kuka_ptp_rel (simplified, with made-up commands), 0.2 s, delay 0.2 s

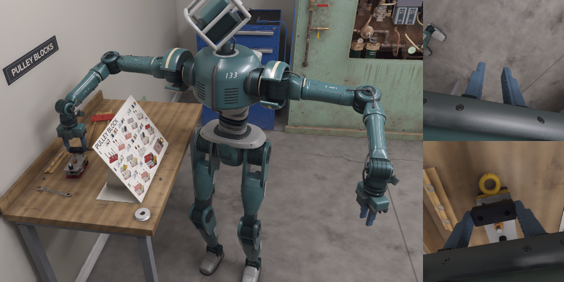R joints 80 91 -99 84 -88 71 -27, 347 -592 94, 0 0 -100, -34 94 0, 64. L joints 95 97 -111 84 -89 73 -66, 309 622 101, 0 0 -100, 80 60 0, 26. Torso joints 488. Base. Camera 1339 565 1042, -75 -37 -56, -42 91 -4

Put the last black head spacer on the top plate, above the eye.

R: PTP_REL {A1 -1.76, A2 -1.07, A3 -1.18, A4 -1.14, A5 0.57, A6 -2.88, A7 -0.21}
R: GRIP(55.1)
